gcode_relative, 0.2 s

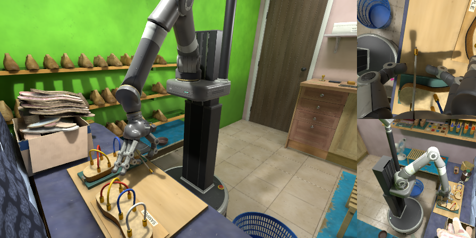R 493 173 63, -3 27 -96, 99 12 0, 42, tips 0 -34 159, 30 125 157, 0 31 161, -30 121 160. Base. Camera 861 732 498, -66 -66 -36, -71 70 3

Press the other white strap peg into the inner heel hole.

G91 G1 X-1.8 Y14.8 Z-9.2 A0.5 B0.1 C-0.5 S35.4
M100 (middle) 0.0 -5.3 -0.8
